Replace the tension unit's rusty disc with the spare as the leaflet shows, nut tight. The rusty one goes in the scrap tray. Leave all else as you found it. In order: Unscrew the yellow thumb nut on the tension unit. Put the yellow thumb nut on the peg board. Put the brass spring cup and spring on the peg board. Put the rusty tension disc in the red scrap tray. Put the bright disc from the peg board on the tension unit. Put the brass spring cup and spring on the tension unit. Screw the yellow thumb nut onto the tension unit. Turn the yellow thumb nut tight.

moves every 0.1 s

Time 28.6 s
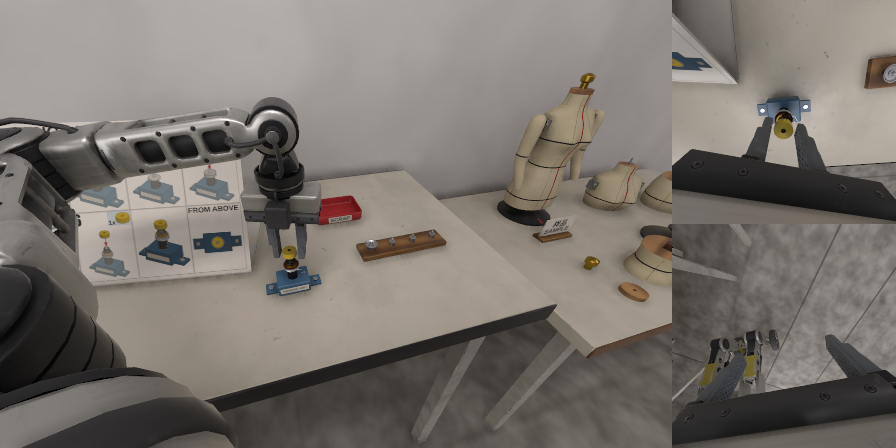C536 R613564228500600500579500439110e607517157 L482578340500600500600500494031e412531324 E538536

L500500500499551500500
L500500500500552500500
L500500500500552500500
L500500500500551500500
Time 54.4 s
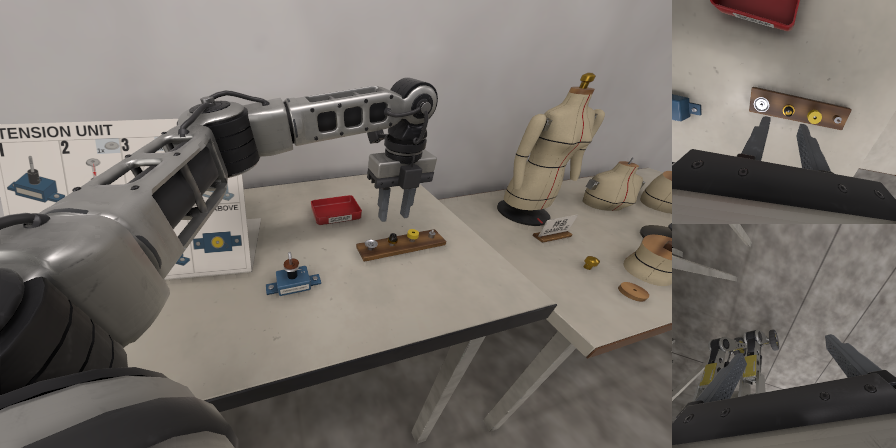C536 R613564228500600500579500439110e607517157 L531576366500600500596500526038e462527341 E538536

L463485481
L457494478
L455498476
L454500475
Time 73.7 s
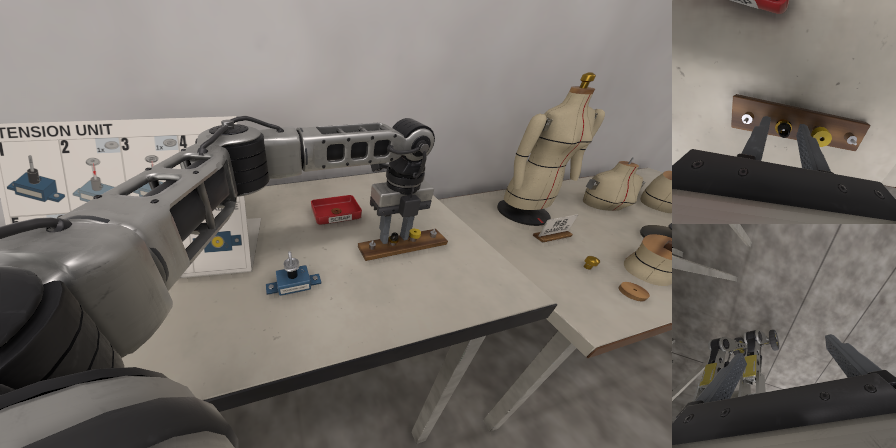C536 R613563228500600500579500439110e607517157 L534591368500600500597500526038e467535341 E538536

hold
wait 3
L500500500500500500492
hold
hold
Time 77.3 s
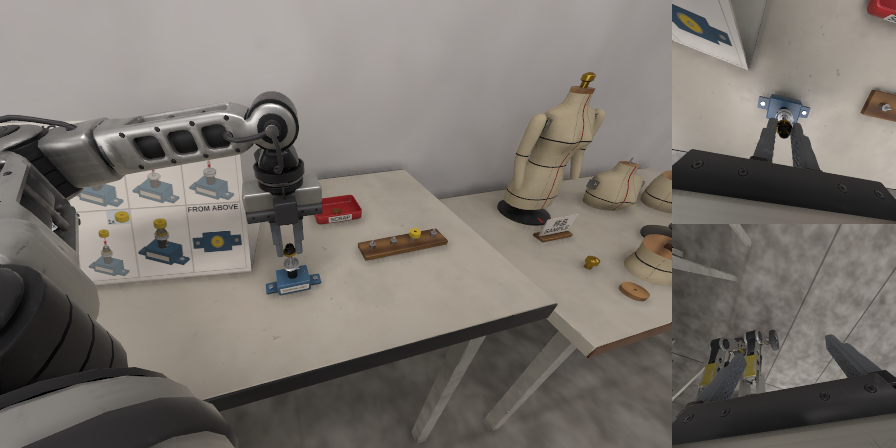C536 R613563228500600500579500439110e607517157 L482577340500600500597500526020e412531324 E538536

L500505500
L500505500
L500505500
L500505500
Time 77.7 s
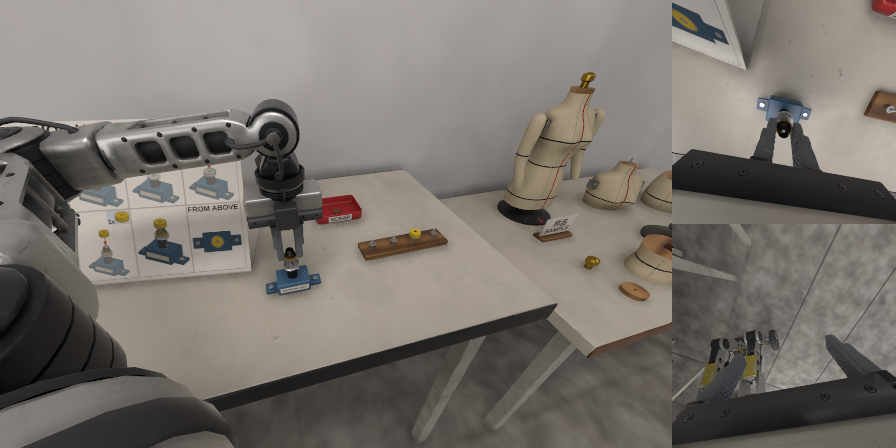C536 R613563228500600500579500439110e607517157 L482579340500600500597500526020e412531324 E538536

L500505500
L500506500
L500506499
L500505499
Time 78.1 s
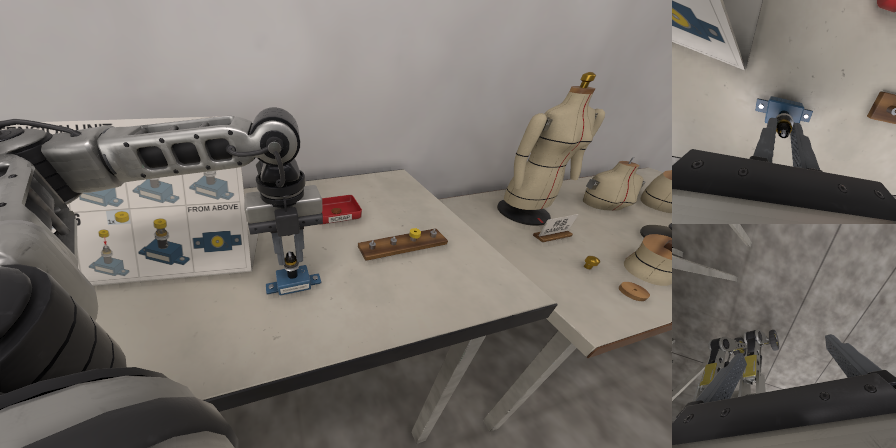C536 R613563228500600500579500439110e607517157 L482581340500600500597500526020e412532324 E538536

L500505500
L500504500
hold
hold
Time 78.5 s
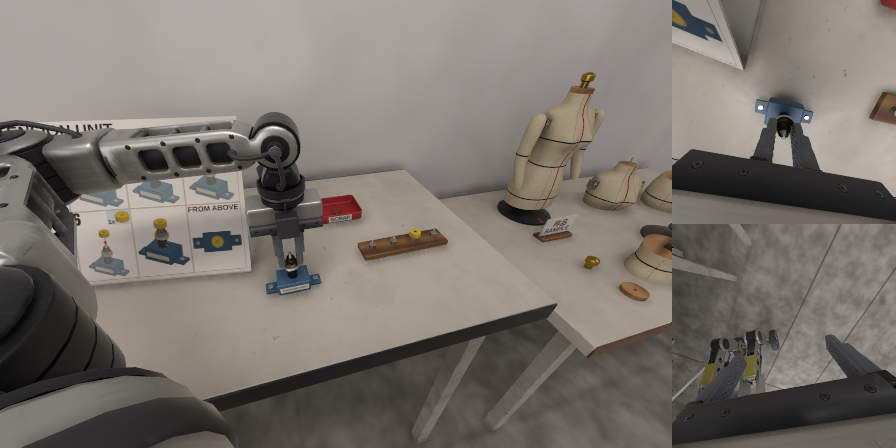C536 R613563228500600500579500439110e607517157 L482583340500600500597500526020e412532324 E538536

L500500500500500500517
hold
hold
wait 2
L500496500
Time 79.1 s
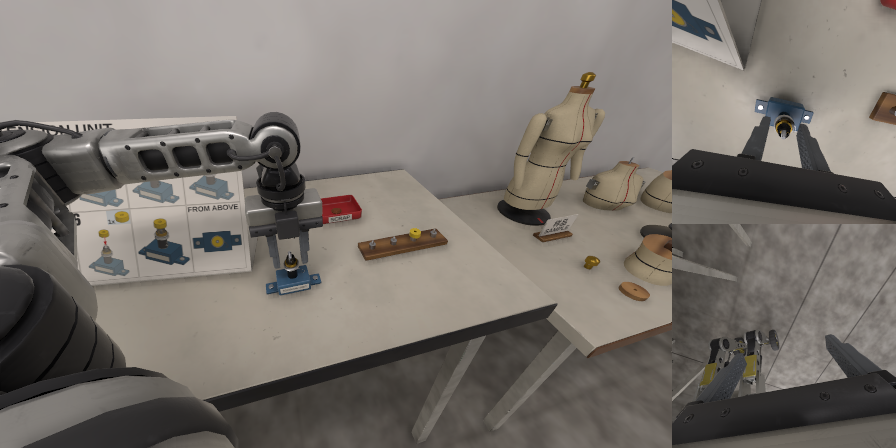C536 R613563228500600500579500439110e607517157 L482583340500600500597500526037e412532324 E538536

L500490500
L501480501
L504472502
L516474507
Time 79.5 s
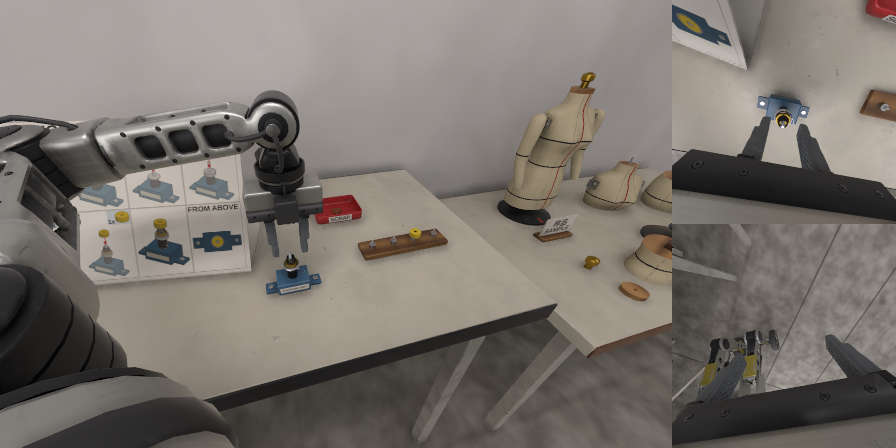C536 R613563228500600500579500439110e607517157 L482574340500600500597500526037e413531325 E538536

L530481514e528491520
L540490519e537490523
L544497521
L545500521
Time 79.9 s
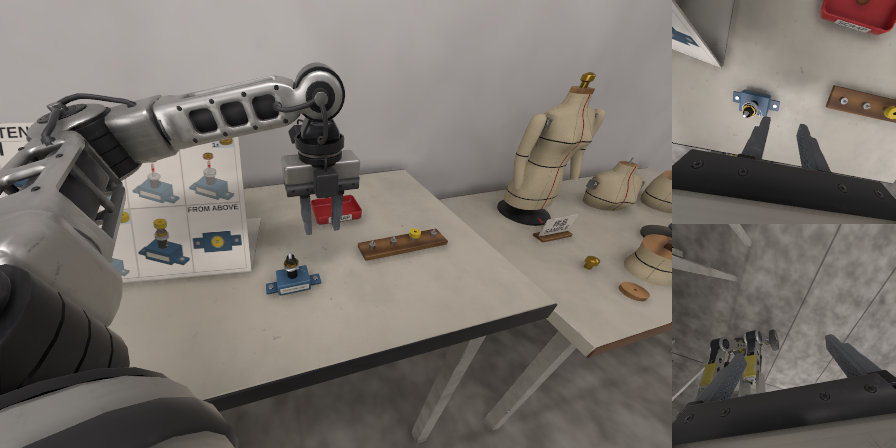C536 R613563228500600500579500439110e607517157 L498569348500600500597501526037e429527335 E538536

L545501521
L545501521
L545501522
L545501522
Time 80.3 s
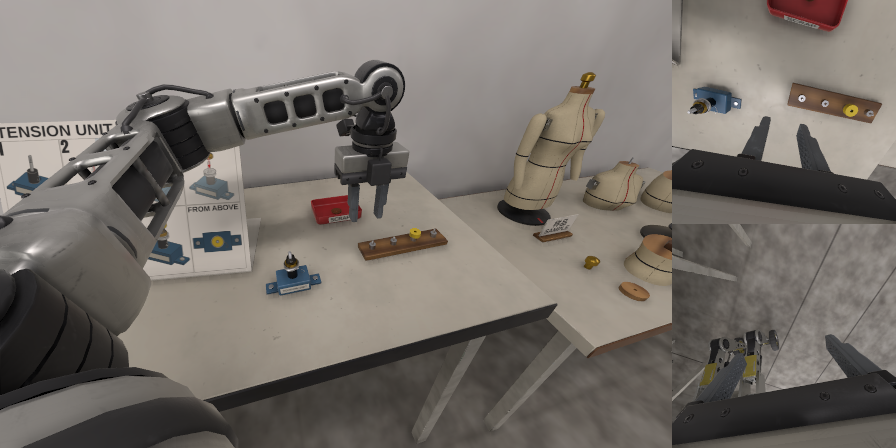C536 R613563228500600500579500439110e607517157 L518569357499600500597501526037e449526340 E538536

L545501522
L545502521
L543504521
L536513518
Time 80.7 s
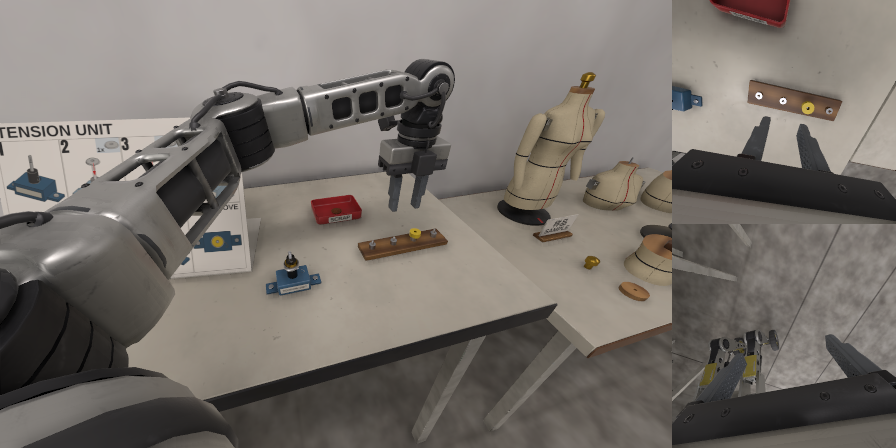C536 R613563228500600500579500439110e607517157 L538570367499600500597501526037e472525340 E538536

L527523514
L516530509
L507531504
L501524502500500499500
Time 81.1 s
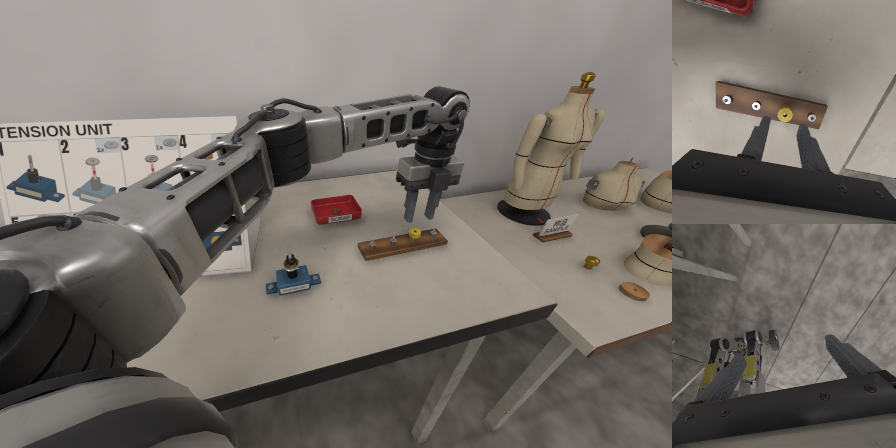C536 R613563228500600500579500439110e607517157 L546581371499600500597501526037e482530338 E538536

L500516501
L500508501
hold
L499500500
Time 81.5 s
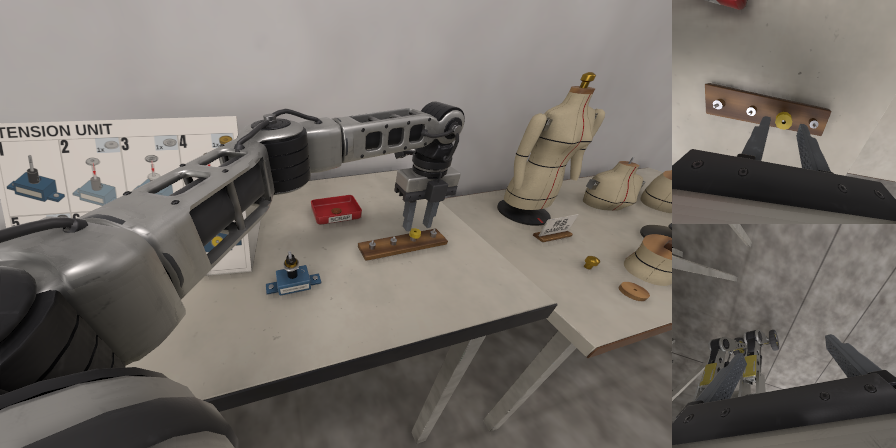C536 R613563228500600500579500439110e607517157 L546585371500600500597500526037e482532338 E538536

hold
hold
L500503500
L499506500
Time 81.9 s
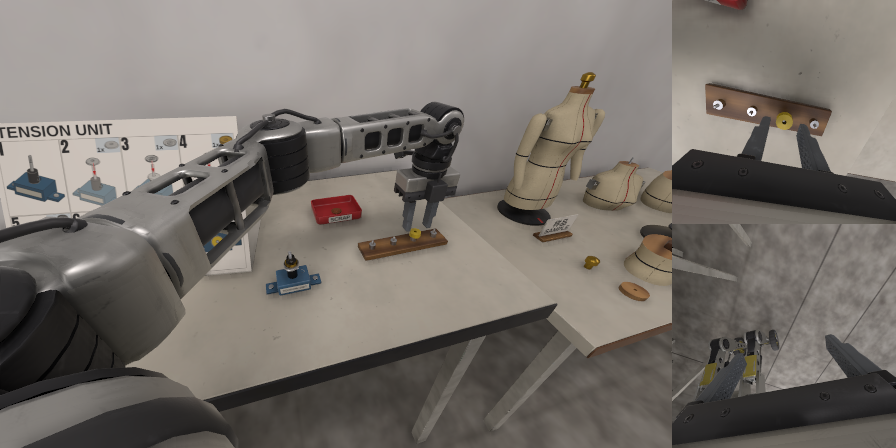C536 R613563228500600500579500439110e607517157 L546586371500600500597500526037e481532338 E538536

L499509500
L499511500
L500510500
L500508500
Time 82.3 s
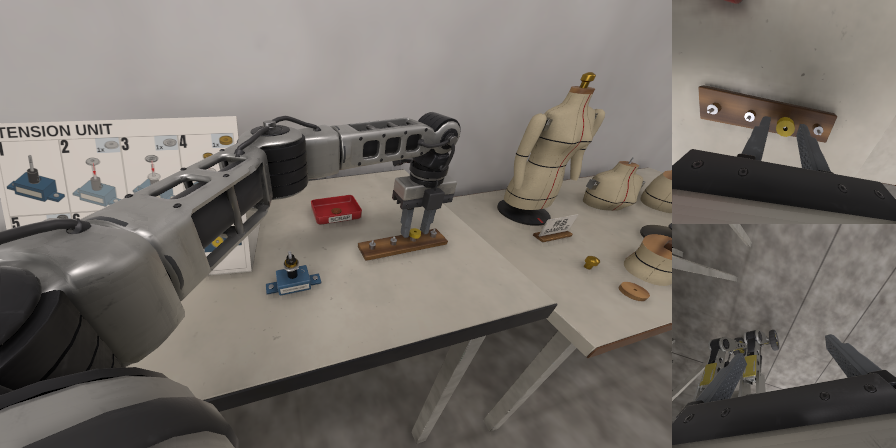C536 R613563228500600500579500439110e607517157 L545590371500600500597500526037e481534338 E538536

hold
hold
L500500500
hold
L500500500500500500462
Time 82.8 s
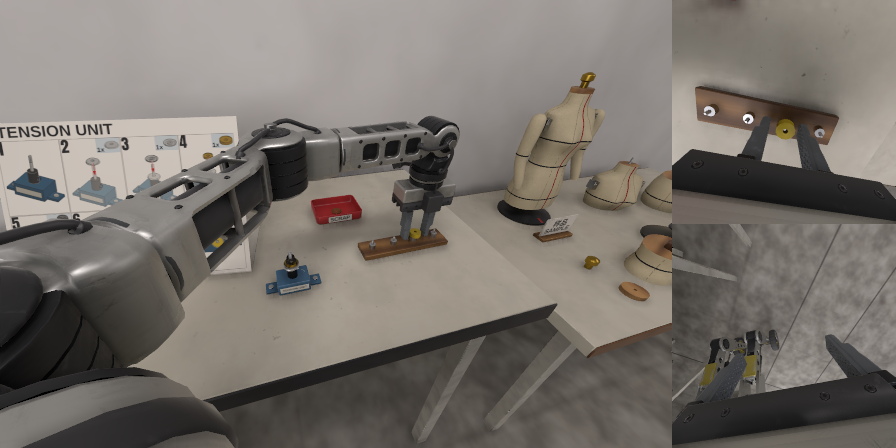C536 R613563228500600500579500439110e607517157 L545591371500600500597500526037e481535338 E538536

hold
hold
hold
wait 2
L500495500
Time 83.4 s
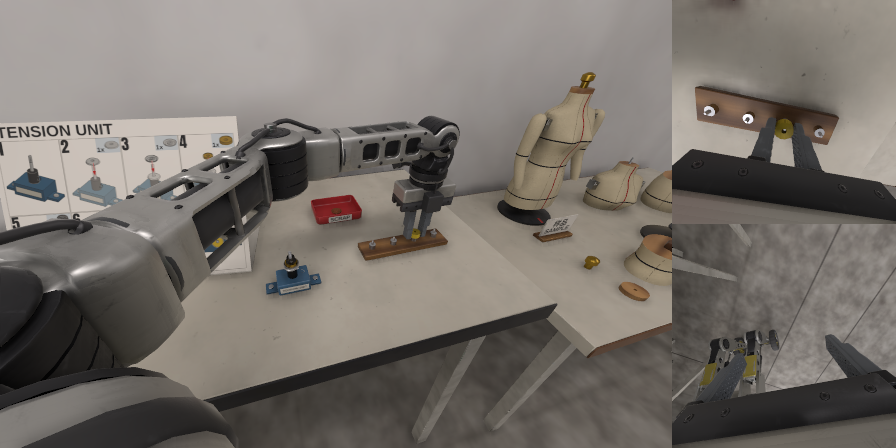C536 R613563228500600500579500439110e607517157 L545591371500600500597500526023e481535338 E538536

L500490500
L500485500
L500480499
L499471499
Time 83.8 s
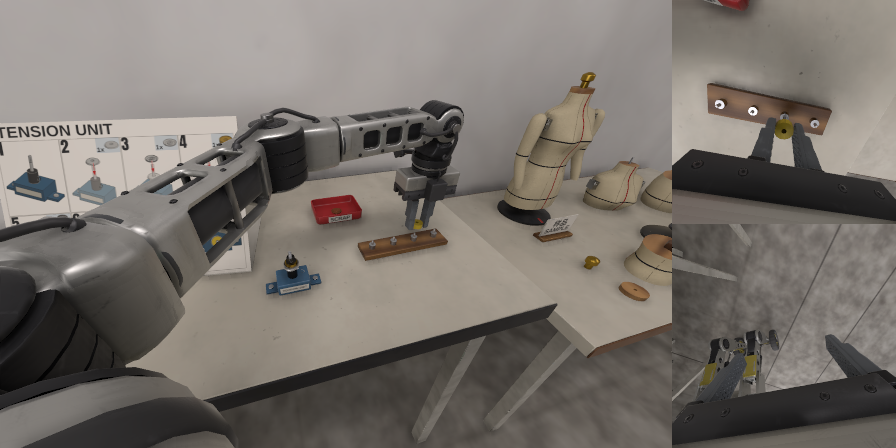C536 R613563228500600500579500439110e607517157 L545583371500600500597500526023e481532338 E538536

L496465498
L485467493500497500500
L473473488500495500500
L463484484500493500500
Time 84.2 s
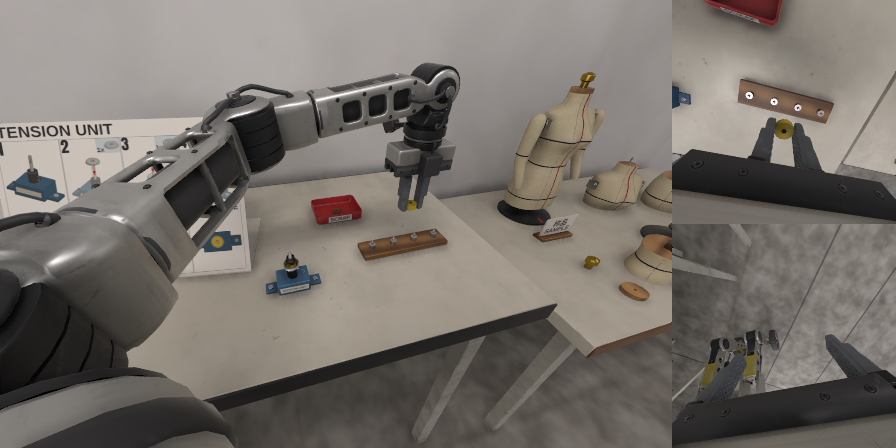C536 R613563228500600500579500439110e607517157 L539571368501600500595499530023e473526340 E538536

L458494480500491501500e450496504
L455500478499491501500
L455501478499491500500
L455500479499491500500
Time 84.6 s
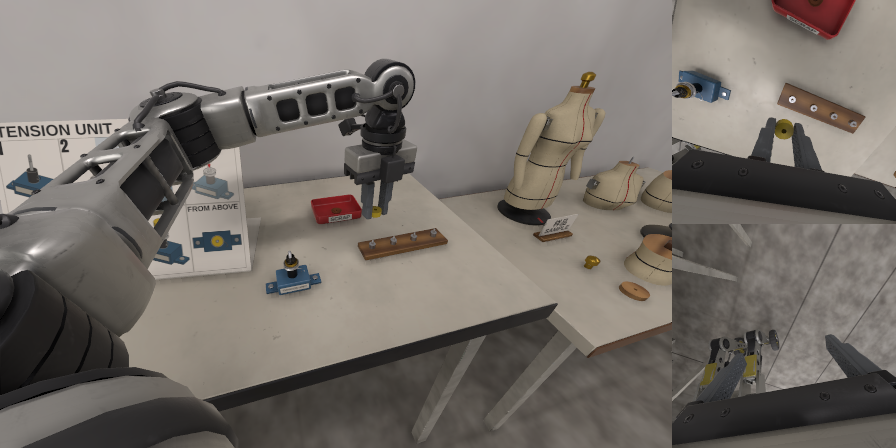C536 R611567226500600500579500439110e605521154 L517573356501600501590499543023e447529337 E538536

L454500479499491501500
L454501479499491501500
L455501478499491500500
L455501478499491500500
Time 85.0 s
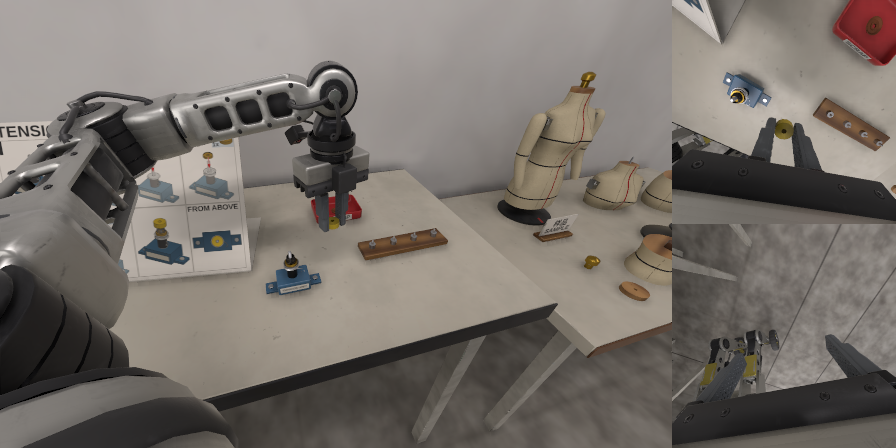C536 R611567226500600500579500439110e605521154 L494573345501600501583499556023e427531332 E538536

L456502479500491501500
L462505482499492501500
L470509486499494500500
L482511491
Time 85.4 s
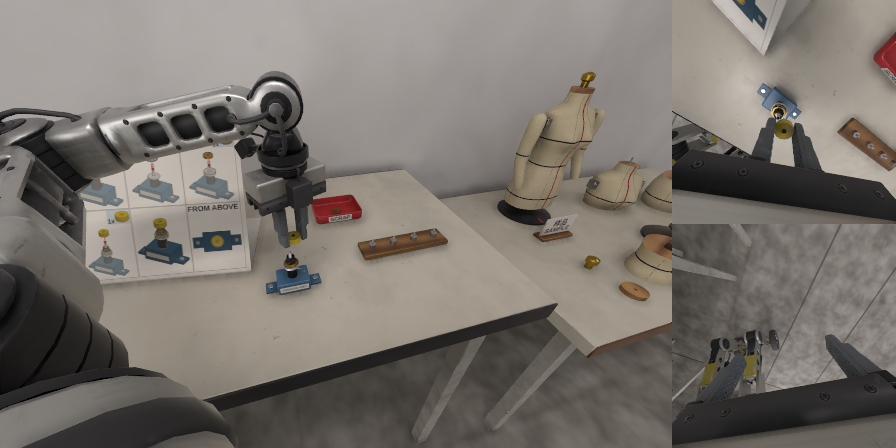C536 R611567226500600500579500439110e605521154 L479575338500600500576499564023e411533323 E538536

L492510496500499500500
L498506499
hold
hold
L500501500
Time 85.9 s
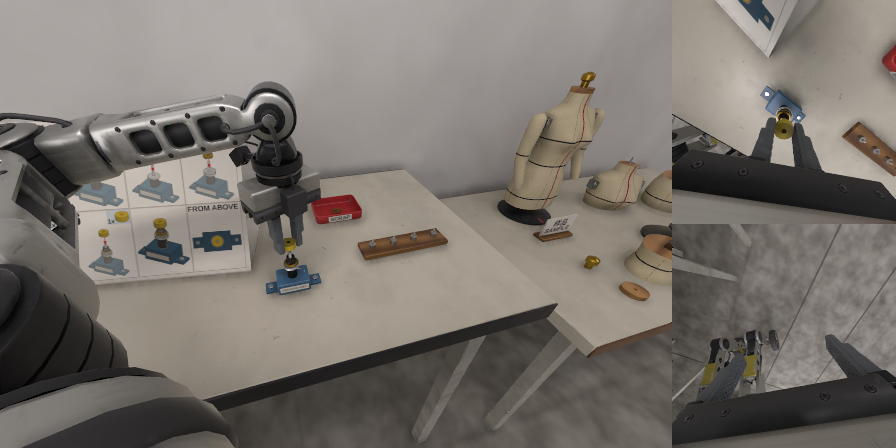C536 R611567226500600500579500439110e605521154 L478577337500600500576500565023e409534321 E538536

L500502500
L500503500500499501500
L500503500
L500504500500500500500
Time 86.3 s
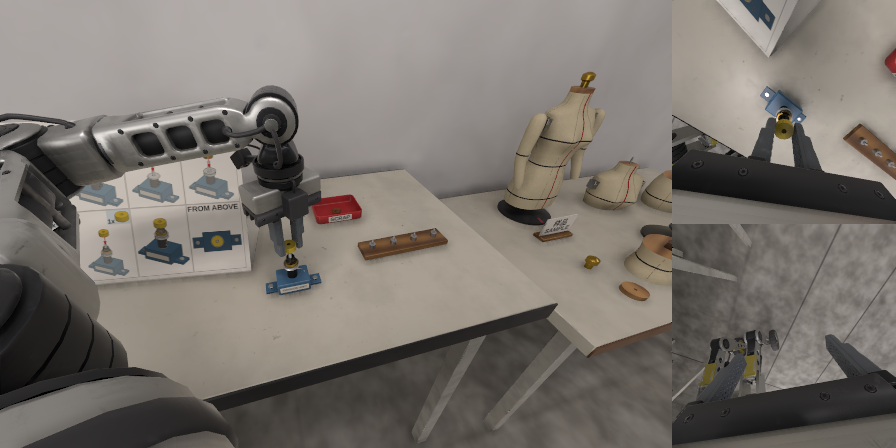C536 R611567226500600500579500439110e605521154 L478579337500600500576500565023e409534321 E538536

L499504500
L499504500
L500504500
L500504500
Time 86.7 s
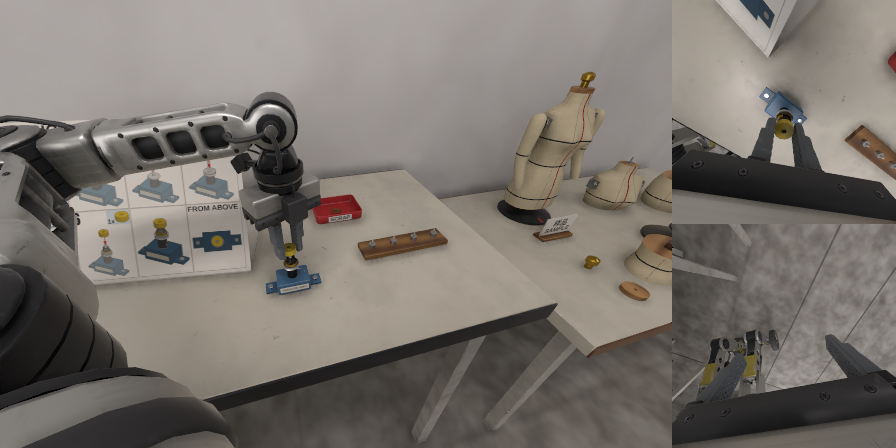C536 R611567226500600500579500439110e605521154 L478580337500600500576500565023e409535321 E538536

L500502500
hold
hold
L500500500500522500500
L500500500500545500500
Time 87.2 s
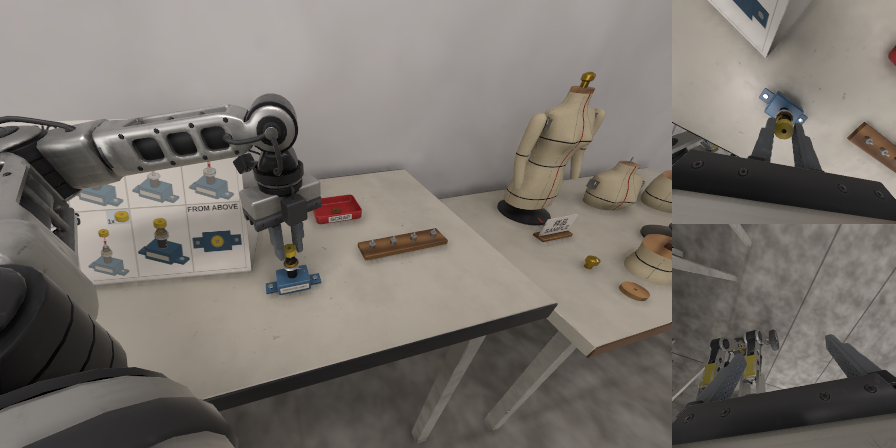C536 R611567226500600500579500439110e605521154 L478581337500600500584500554023e409535321 E538536

L500500500500553500500
L500500500499553500500e500498499
L500500500499553500500
L500500500500553500500
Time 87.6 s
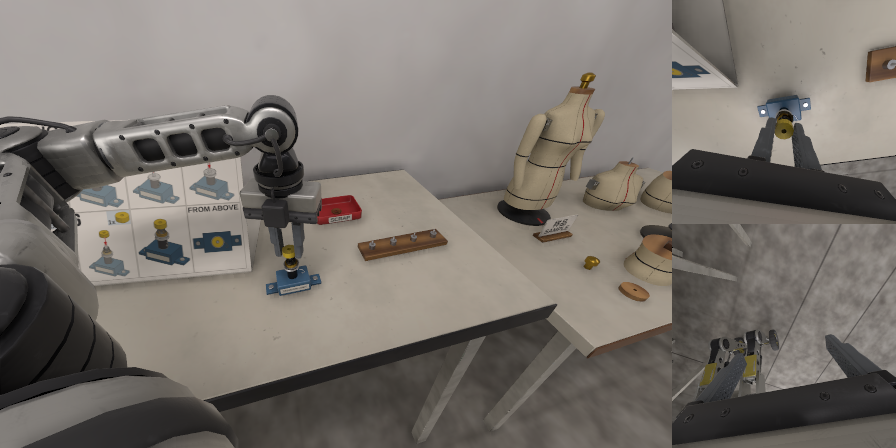C536 R613564228500600500579500439110e607517157 L482577340500600500597500477023e412531324 E538536

L500501500500553500500
L500501500499553500500
L500501500499553500500
L500501500500553500500
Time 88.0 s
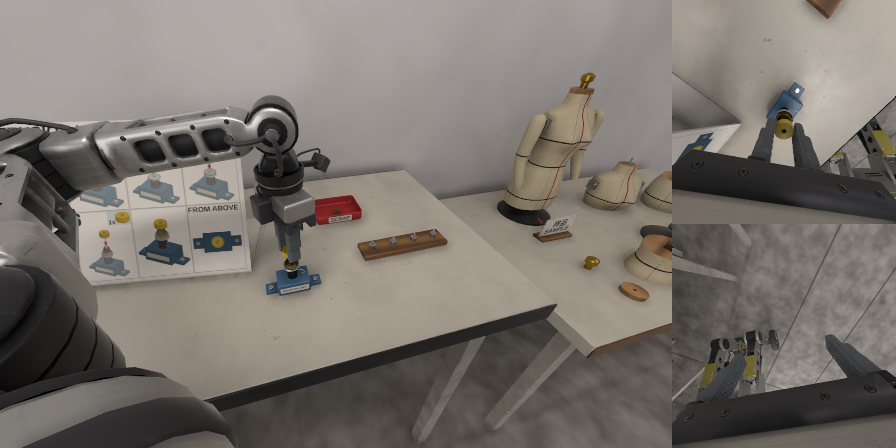C536 R613564228500600500579500439110e607517157 L482578340500600500550500414023e412532324 E538536

L500501500500553500500
Re500500501 L500501500499553500500e500497500
L500501500499553500500
L500501500499553500500
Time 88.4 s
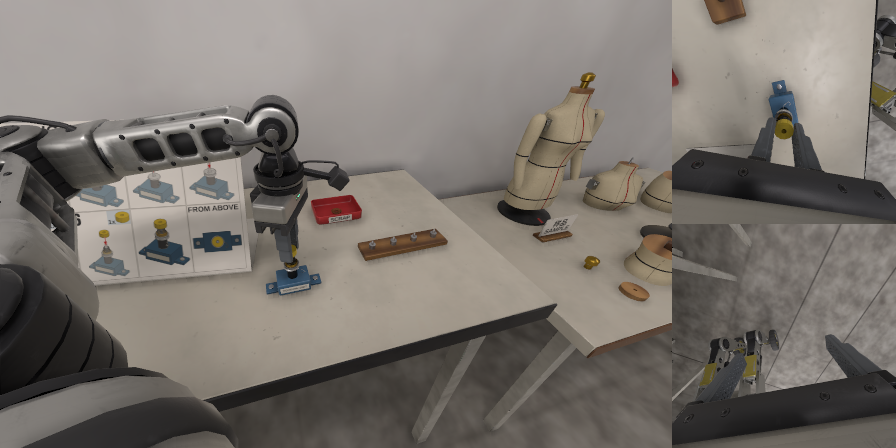C536 R613563228500600500579500439110e607517157 L482577340500600500482500402023e412531324 E538536

L500501500499553500500
L500501500499553500500
L500501500499553500500
L500501501499553501500
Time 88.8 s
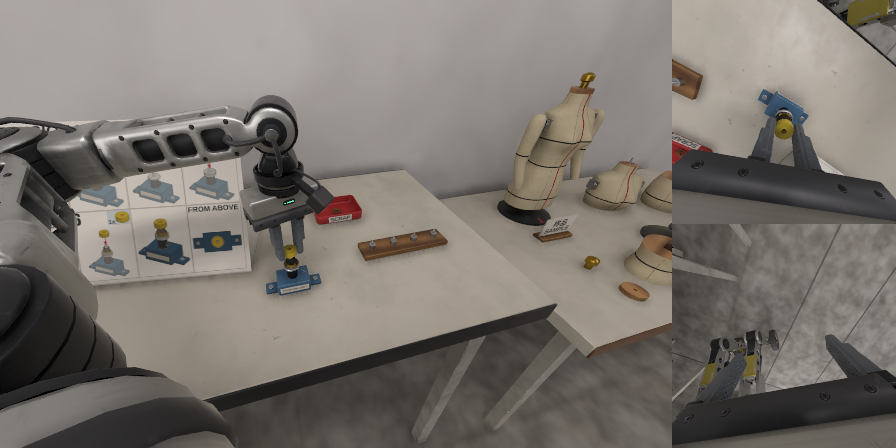C536 R613563228500600500579500439110e607517157 L482577340500600500411501454023e412531324 E538536

L500501501499553501500
L500501501499553500500
L500501500499553500500
L500501500500553500500e500498499
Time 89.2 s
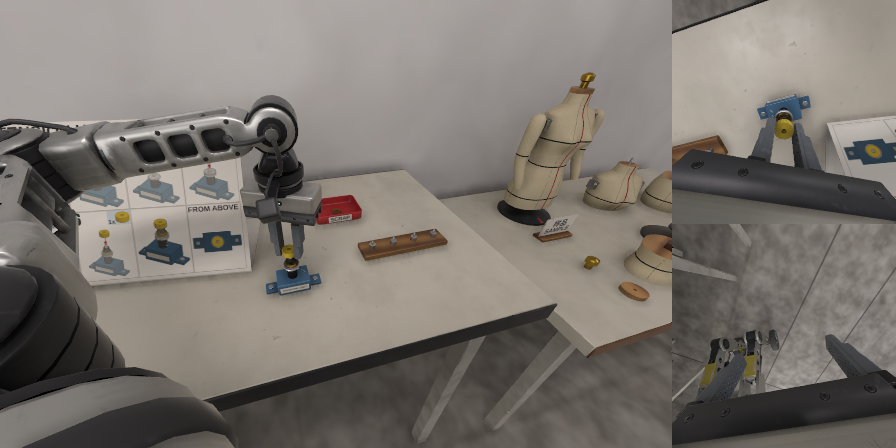C536 R613563228500600500579500439110e607517157 L482577340500600500403500522023e412532324 E538536

L500501500500553500500
L500501501500550500500
L500501500500531500500
L500501500500511500500
